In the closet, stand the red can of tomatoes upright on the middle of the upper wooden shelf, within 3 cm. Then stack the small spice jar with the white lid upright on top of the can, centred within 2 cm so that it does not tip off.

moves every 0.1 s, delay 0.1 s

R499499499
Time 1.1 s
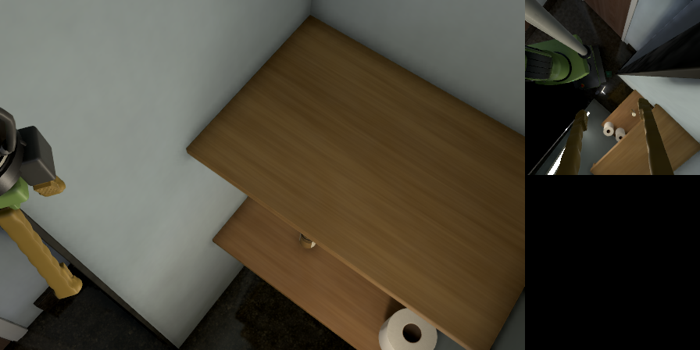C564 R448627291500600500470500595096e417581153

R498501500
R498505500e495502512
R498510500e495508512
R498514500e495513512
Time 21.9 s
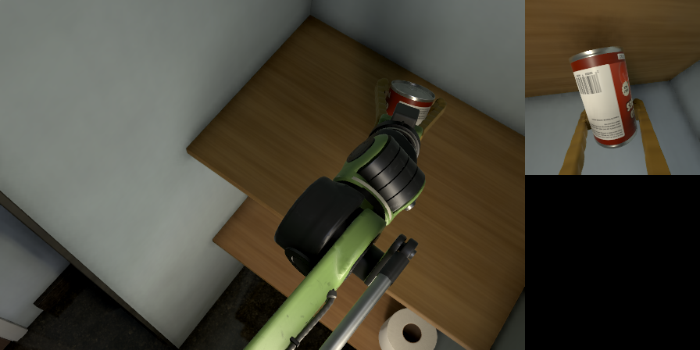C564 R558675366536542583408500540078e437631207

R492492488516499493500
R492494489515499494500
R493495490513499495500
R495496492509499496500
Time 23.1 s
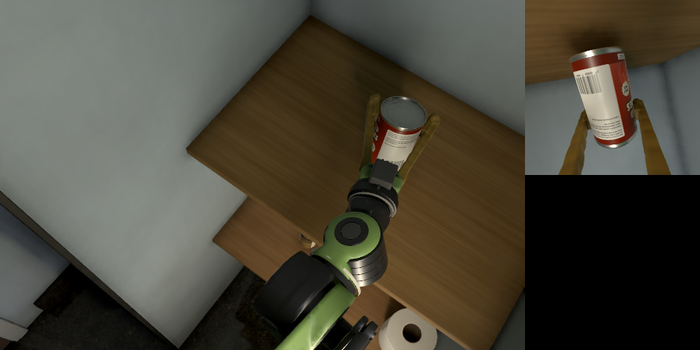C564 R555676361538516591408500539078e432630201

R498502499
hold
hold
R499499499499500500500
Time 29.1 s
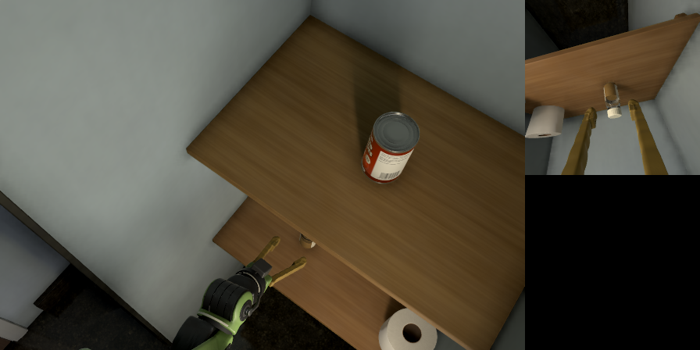C564 R518803345549564559423500564062e454648250

R519524523
R518524523
R517522521
R514517517
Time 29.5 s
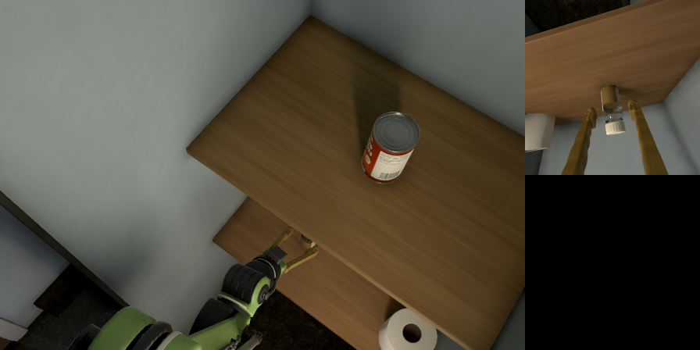C564 R525813354550564558424500565062e462658262

R510513513
R507509509
R505507507
R503503504
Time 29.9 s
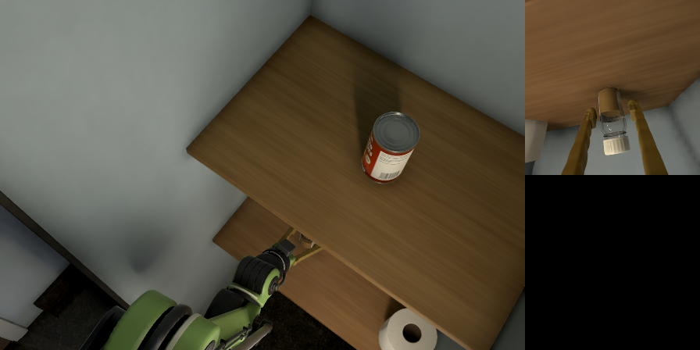C564 R529818358550564558424500565062e465663267

hold
hold
R499500500500500500460
R499499500500500500460
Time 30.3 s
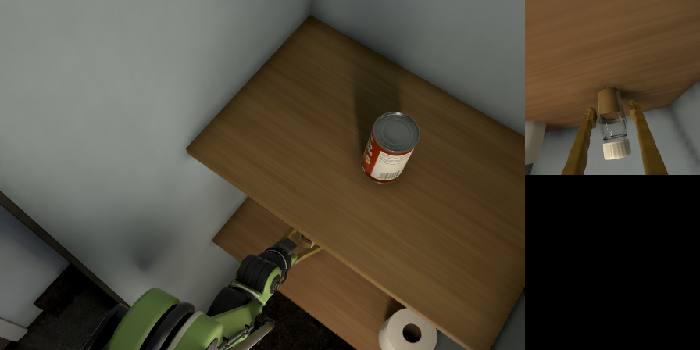C564 R530818359550564558424500565062e465663267

R499499500500500499460
R499499500500500499460
R499499500500500500460
R499499500500500500460
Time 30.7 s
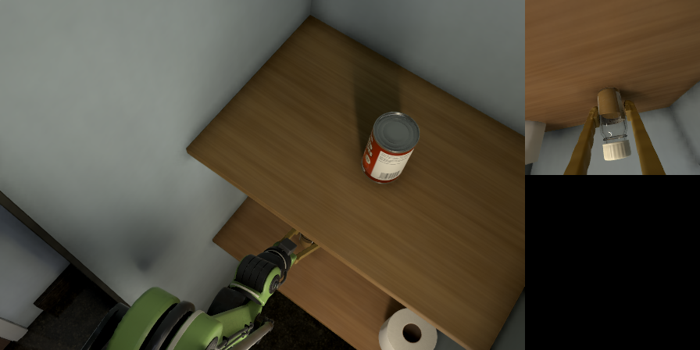C564 R530818359550564558424500565042e465663267

R499499500500500500490
R499499500500500500490
R499498499500500500490
R498492498
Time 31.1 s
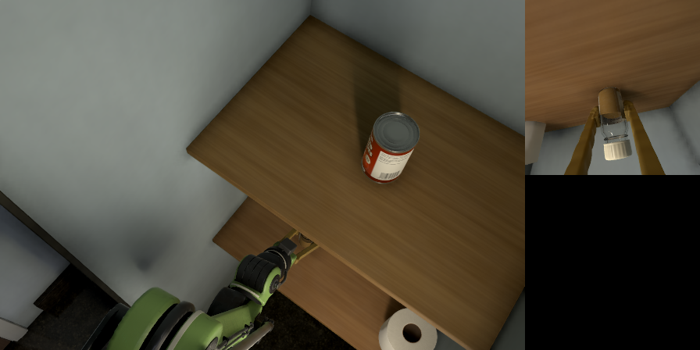C564 R529818359550564558424500565042e465663267

R496486496
R493481492
R490480489
R490482488
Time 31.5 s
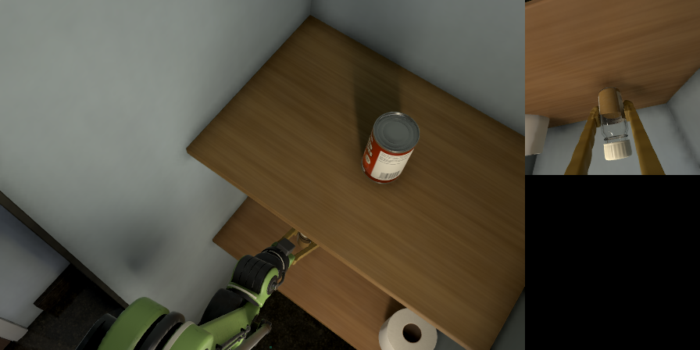C564 R526810355550564558424500565041e461657261

R492488490
R495494494
hold
hold
